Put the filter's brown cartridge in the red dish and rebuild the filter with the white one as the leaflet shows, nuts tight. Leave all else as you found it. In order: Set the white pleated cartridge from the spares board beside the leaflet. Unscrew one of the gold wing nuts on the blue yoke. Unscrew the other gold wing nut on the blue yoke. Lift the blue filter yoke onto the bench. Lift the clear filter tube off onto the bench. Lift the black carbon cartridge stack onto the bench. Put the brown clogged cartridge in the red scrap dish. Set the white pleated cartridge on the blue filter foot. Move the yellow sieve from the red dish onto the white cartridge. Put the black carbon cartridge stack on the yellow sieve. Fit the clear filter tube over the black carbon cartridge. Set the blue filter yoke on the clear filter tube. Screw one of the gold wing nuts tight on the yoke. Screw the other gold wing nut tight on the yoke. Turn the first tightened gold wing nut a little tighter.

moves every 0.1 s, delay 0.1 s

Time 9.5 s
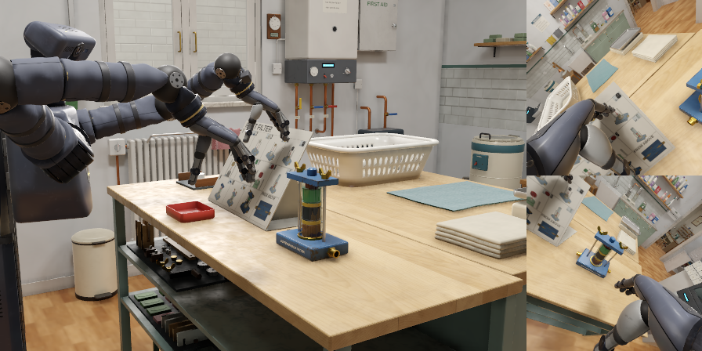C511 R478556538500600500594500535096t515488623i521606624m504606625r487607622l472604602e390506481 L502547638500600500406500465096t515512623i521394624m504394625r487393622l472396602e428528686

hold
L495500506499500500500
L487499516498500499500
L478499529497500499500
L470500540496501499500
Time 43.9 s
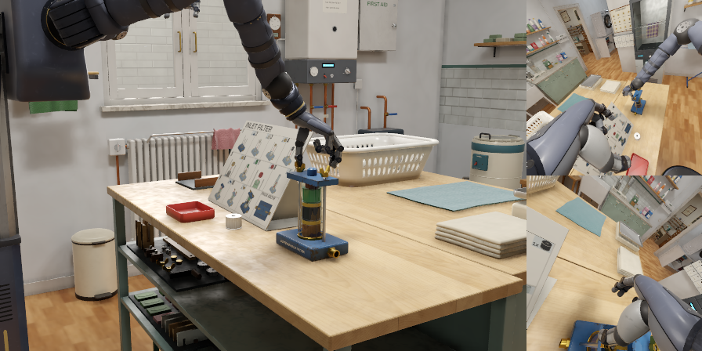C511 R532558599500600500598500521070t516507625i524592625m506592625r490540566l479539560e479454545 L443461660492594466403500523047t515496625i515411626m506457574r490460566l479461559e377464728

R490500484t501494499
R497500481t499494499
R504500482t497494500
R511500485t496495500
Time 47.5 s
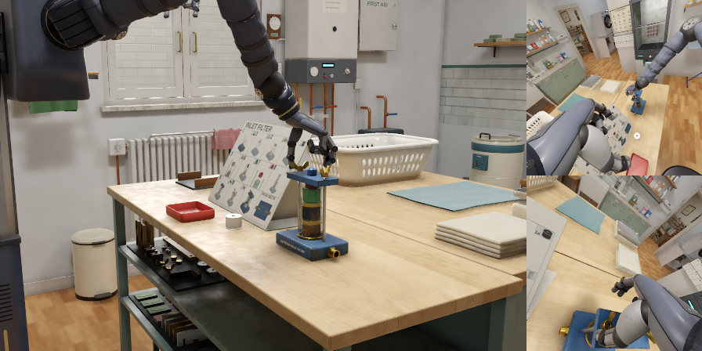C511 R529558592500600500598500520075t521502624i524592625m506592625r490540566l479539560e476453537 L442461660492594466403500523047t515496625i515411626m506457574r490460566l479461559e377464728

R516500490t494496500
R518500497t493498500
R518500505t493502500
R516499511t494505500
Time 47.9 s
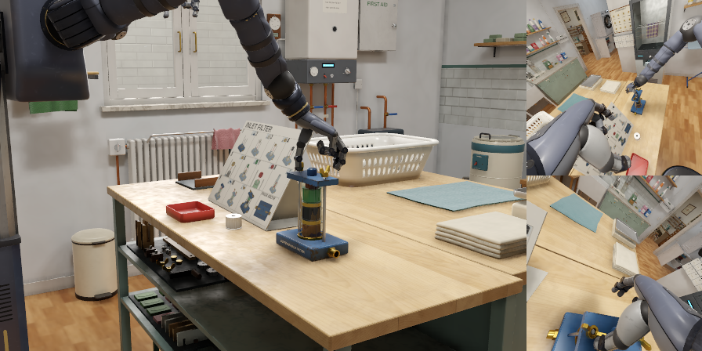C511 R535558589500600500598500520082t517495624i524592625m506592625r490540566l479539560e477453538 L442461660492594466403500523047t515496625i515411626m506457574r490460566l479461559e377464728

R510499515t496507501
R503499518t499507501
R500500513t502506501
Rt505506501
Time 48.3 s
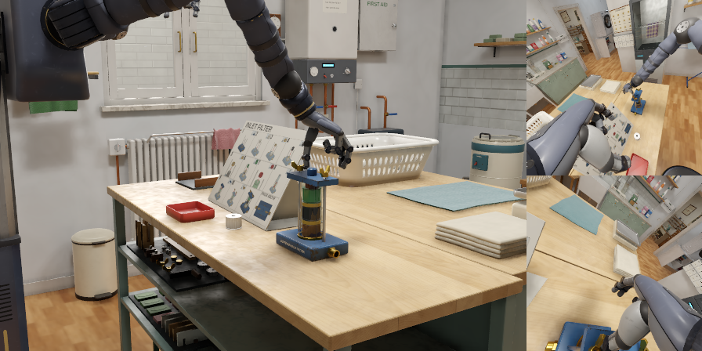C511 R538558595500600500598500520078t508499624i524592625m506592625r490540566l479539560e479453545 L442461660492594466403500523047t515496625i515411626m506457574r490460566l479461559e377464728

Rt507505501
Rt507504501
Rt507503501
R497499505t507501500
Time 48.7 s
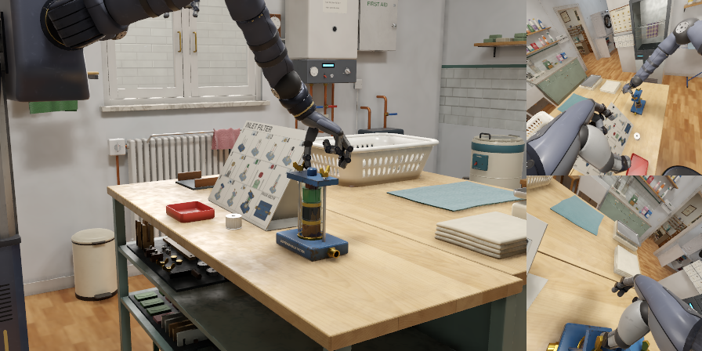C511 R538558595500600500598500520073t512504624i524592625m506592625r490540566l479539560e479453546 L442461660492594466403500523047t515496625i515411626m506457574r490460566l479461559e377464728

R493498511t506500500e501496507
R488498513t505498500
R483499508t504497500
R480500500t503496500
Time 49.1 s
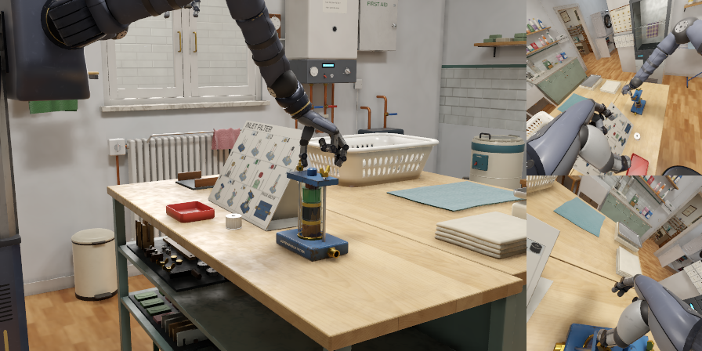C511 R535558599500600500598500520071t517506625i524592625m506592625r490540566l479539560e479452547 L443461660492594466403500523047t515496625i515411626m506457574r490460566l479461559e377464728

R482499492t502495500
R487499486t500495500
R493500481t497495499
R501501481t496496499
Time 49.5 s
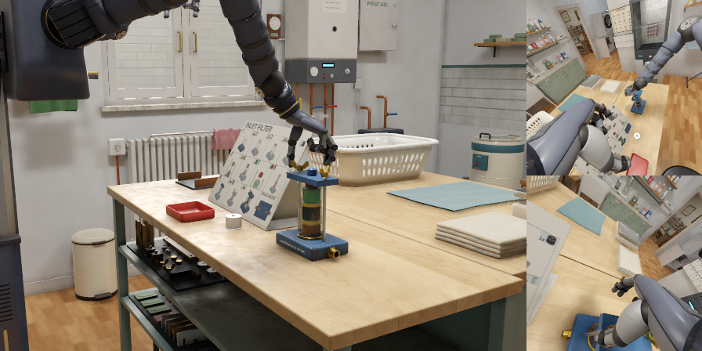C511 R529557594500600500598500520075t520502625i524592625m506592625r490540566l479539560e477452539 L442461660492594466403500523047t515496625i515411626m506457574r490460566l479461559e377464728

R508501483t495496499
R513500488t494497500
R517499493t493499500
R519499500t493502500
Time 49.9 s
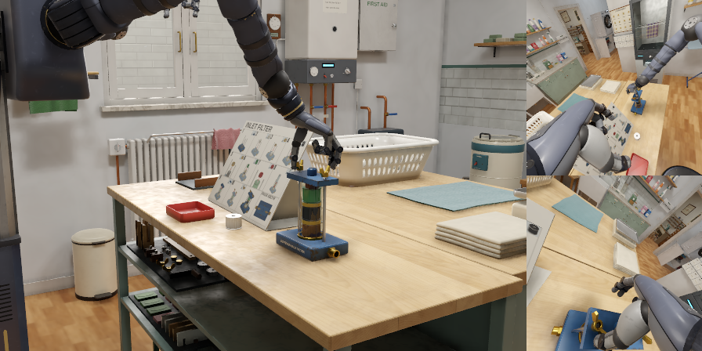C511 R532558589500600500598500520081t518497624i524592625m506592625r490540566l479539560e476452537 L442461660492594466403500523047t515496625i515411626m506457574r490460566l479461559e377464728

R517500507
R513500513t496506500
R505500517t501503500
R500495516t503502500
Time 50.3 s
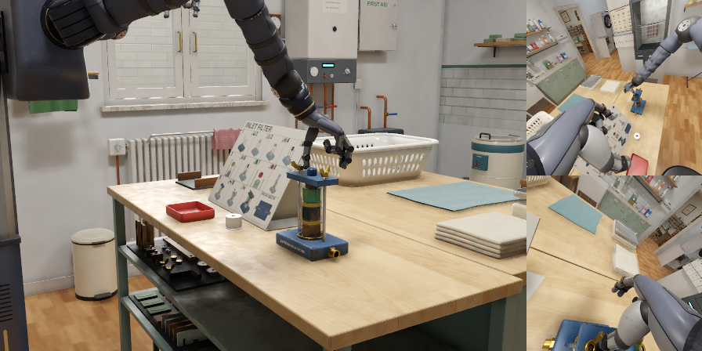C511 R539558594500600500598500520076t512501624i524592625m506592625r490540566l479539560e479452545 L443461660492594466403500523047t515496625i515411626m506457574r490460566l479461559e377464728

R498486508
R497480500500498500500
R496481493500495500500e492483493
R492486484500491500500
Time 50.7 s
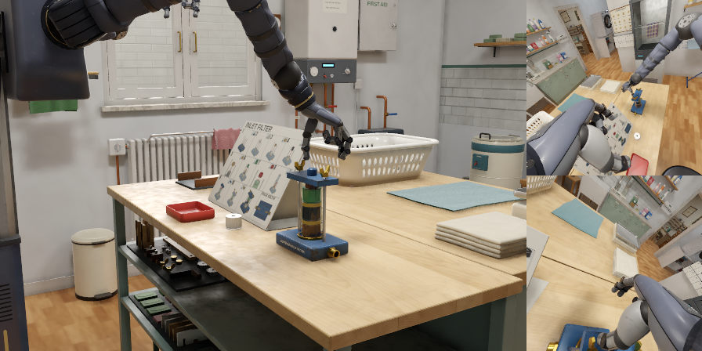C511 R538552595500600500597500522076t515501624i524592625m506592625r490540566l479539560e478448545 L442461660492594466403500523047t515496625i515411626m506457574r490460566l479461559e377464728

R486492473500486500500
R482498468500483500500
R483503471500483501500
R488509480500487501500
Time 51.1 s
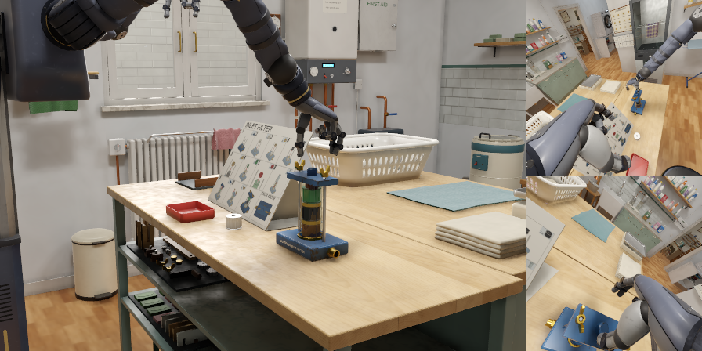C511 R532549584500600500591500542076t515501624i524592625m506592625r490540566l479539560e472444533 L442461660492594466403500523047t515496625i515411626m506457574r490460566l479461559e377464728

R494517492
R499521499500498500500
R501518500
R501511500
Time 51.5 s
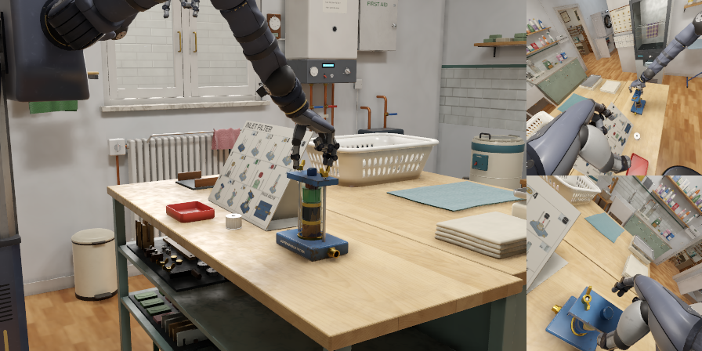C511 R530556581500600500586500551076t515501624i524592625m506592625r490540566l479539560e471449528 L442461660492594466403500523047t515496625i515411626m506457574r490460566l479461559e377464728

hold
hold
R499499500
hold
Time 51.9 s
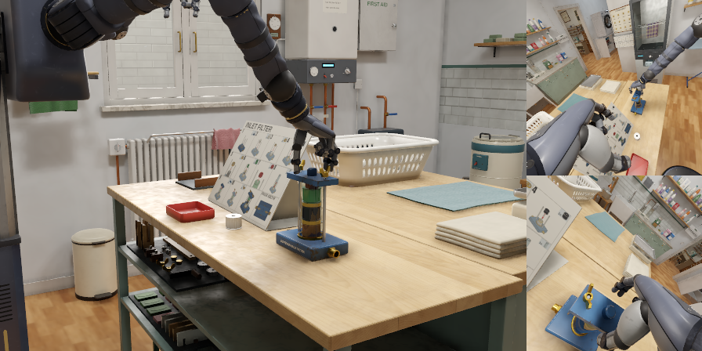C511 R530558580500600500586500550076t515501624i524592625m506592625r490540566l479539560e472452527 L442461660492594466403500523047t515496625i515411626m506457574r490460566l479461559e377464728

R500505501
R500514501
R500517500
hold
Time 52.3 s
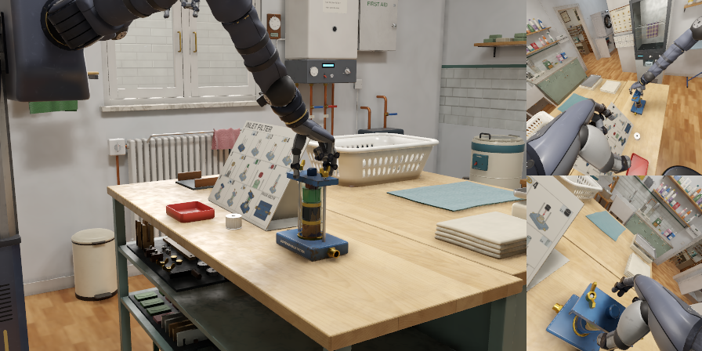C511 R530562581500600500586500550076t515501624i524592625m506592625r490540566l479539560e472457526 L442461660492594466403500523047t515496625i515411626m506457574r490460566l479461559e377464728

R499502499
hold
hold
hold
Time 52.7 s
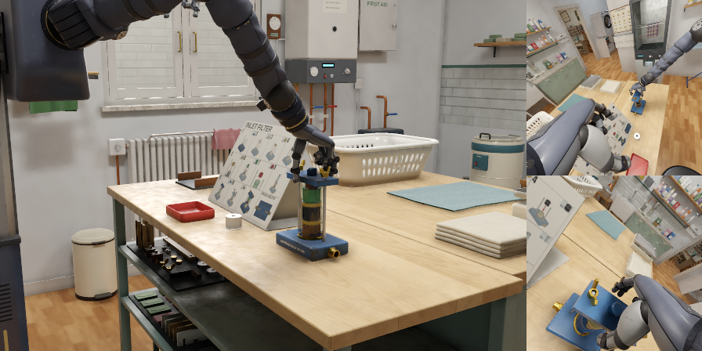C511 R529563580500600500586500550076t515501624i524592625m506592625r490540566l479539560e472457526 L442461660492594466403500523047t515496625i515411626m506457574r490460566l479461559e377464728

Rt500505500i500497500m500497500
R500501500t500514500i500488500m500488500
R500500500
R501499500t500512500i500488500m500488500
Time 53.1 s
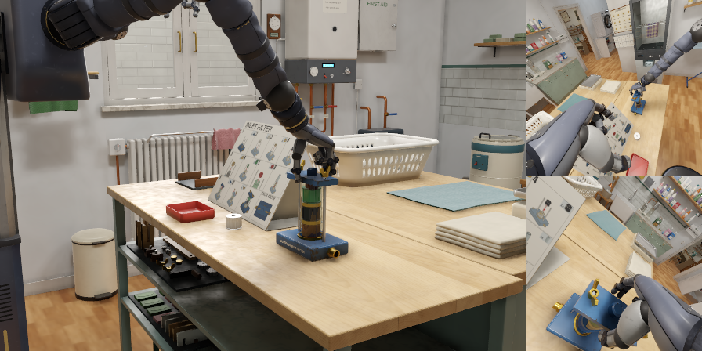C511 R530563581500600500586500550061t515509624i524585626m506585625r490540566l479539560e472457526 L442461660492594466403500523047t515496625i515411626m506457574r490460566l479461559e377464728

Rt500502500i500502500m500501500
Rt501512499i499498500m500498499r500500498l500500498
Rt501523497i499494499m500494498r500500497l501500497
Rt502526496i499490499m500490498
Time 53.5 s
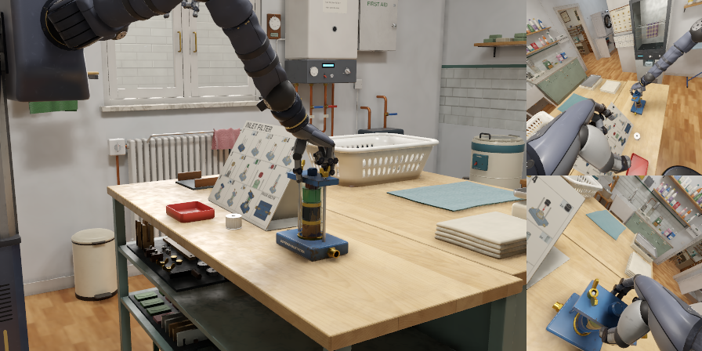C511 R529563580500600500586500550055t515512624i523582626m506582625r490540564l479539558e472457526 L442461660492594466403500523047t515496625i515411626m506457574r490460566l479461559e377464728

R501499501t502528495i499487498m500487497r500500497l501501497
Rr500500497
R501497501m500487497l500500498
R501494501t501528495r500500497l500500498
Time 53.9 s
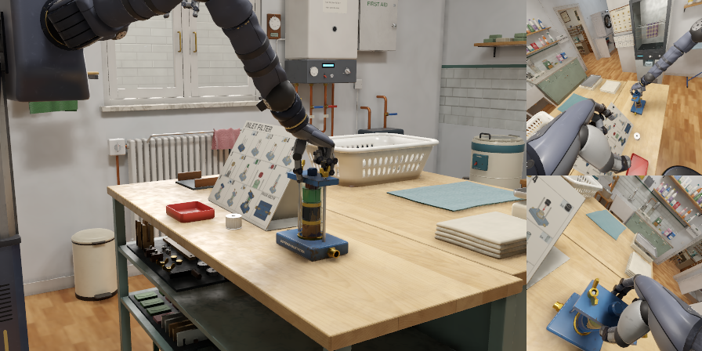C511 R529563580500600500586500550053t515512624i523581625m506581625r490540561l479540555e472457526 L442461660492594466403500523047t515496625i515411626m506457574r490460566l479461559e377464728

R501492501l500500498
R500491501
R500493501500501500500r500501498l500501498
hold
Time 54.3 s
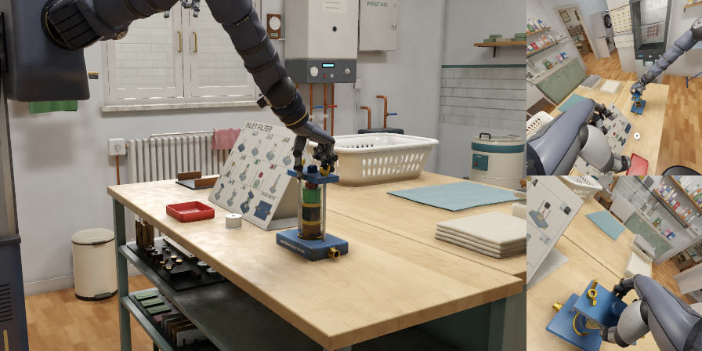C511 R530561580500600500586500550053t515512624i523580625m506581625r490540559l479540553e472455526 L443461660492594466403500523047t515496625i515411626m506457574r490460566l479461559e377464728

hold
Rr500501499l500501499
hold
R501497502
Rr499501499
R500496502
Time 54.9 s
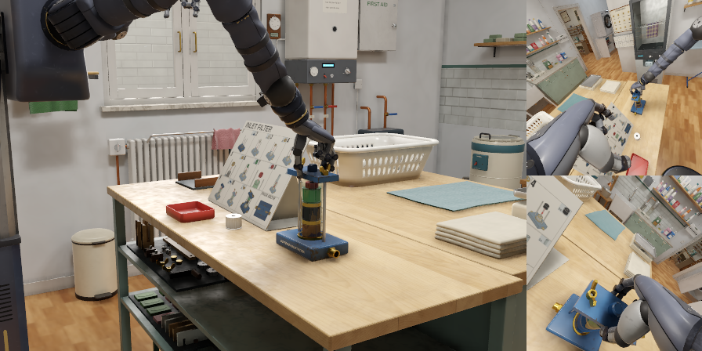C511 R530561580499600500587501550053t515512624i523580625m506580625r490542557l478542551e472455527 L442461660492594466403500523047t515496625i515411626m506457574r490460566l479461559e377464728

R499496502
R498497501
R498497500
R500498499
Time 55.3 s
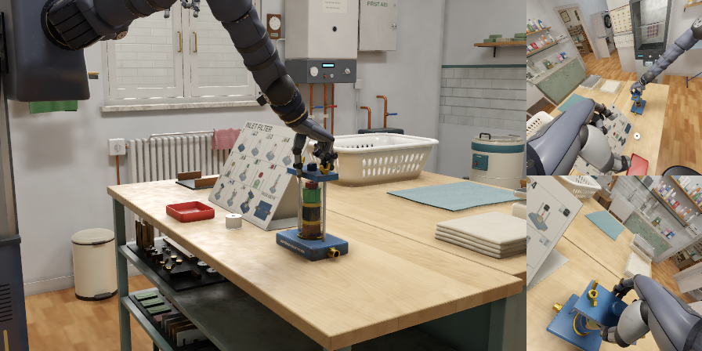C511 R529560581500600500587500550053t515512624i523580625m506581625r489542556l478542551e472454526 L443461660492594466403500523047t515496625i515411626m506457574r490460566l479461559e377464728

R501498499
R501497500t503529495r500501499
R500495501
R500489501
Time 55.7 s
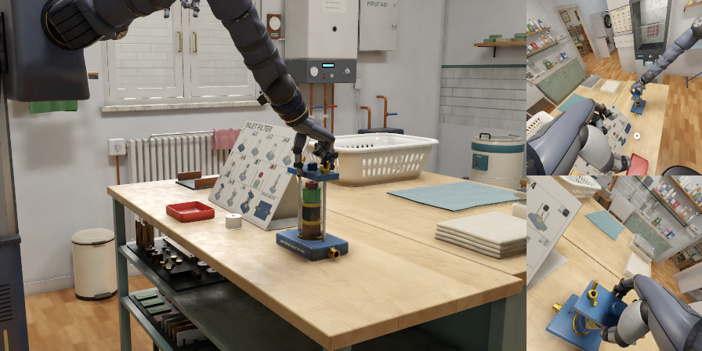C511 R530560580500600500587500550053t515512625i523580625m506581625r490543556l478542551e472454526 L442461660492594466403500523047t515496625i515411626m506457574r490460566l479461559e377464728

R500482501
R499478502
R498476500
R495478495
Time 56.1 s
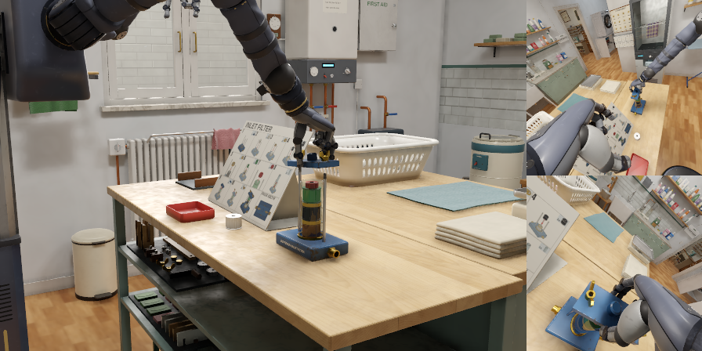C511 R530553581500600500587500550053t516512625i523581625m507581625r490543556l478542551e471448527 L443461660492594466403500523047t515496625i515411626m506457574r490460566l479461559e377464728

R489481488500502500500
R482488480500503500500
R476498475500503500500
R473514473499502500500e481518463
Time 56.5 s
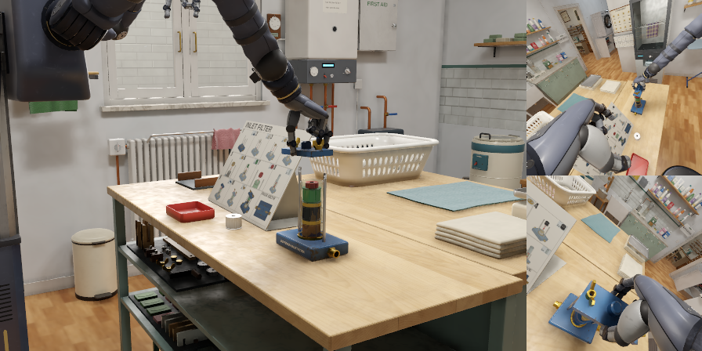C511 R524546574500600500588500547053t516513625i523581625m507581625r490543556l478542551e465442522 L443461660492594466403500523047t515496625i515411626m506457574r490460566l479461559e377464728

R473527474499502500500e483531464
R475536478500502500500e485540468
R478541483500502501500e487543474
R481543486500502501500e490544482
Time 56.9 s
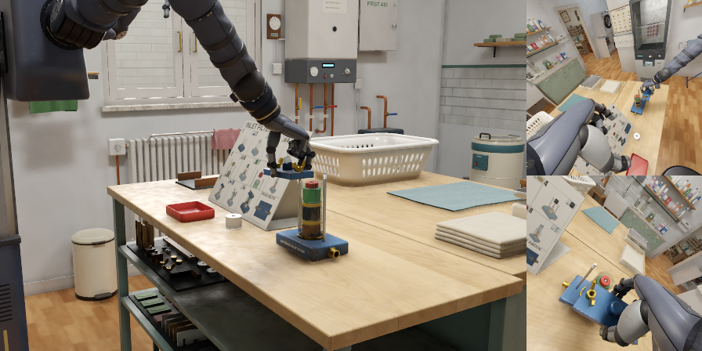C511 R513559564500600500590500544053t516513625i523581625m507581625r490543556l478542551e457455506 L442461660492594466403500523047t515496625i515411626m506457574r490460566l479461559e377464728

R483545487e490543486
R484545488500501500500
R485545490500502499500
R488543491t501528494i500488499m499487497
